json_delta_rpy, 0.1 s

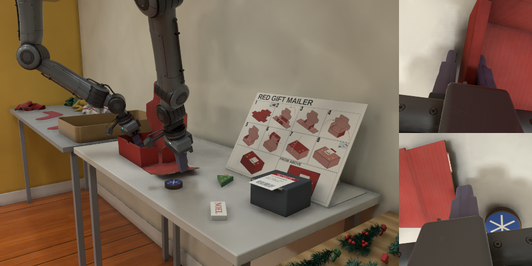R 328 -303 43, 32 19 -93, -4 -98 -21, 0. L 367 104 23, 42 -1 -91, -3 -100 0, 26. Base. Camera -269 -1239 392, 57 80 -21, 82 -58 0

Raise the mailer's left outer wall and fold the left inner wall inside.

{}
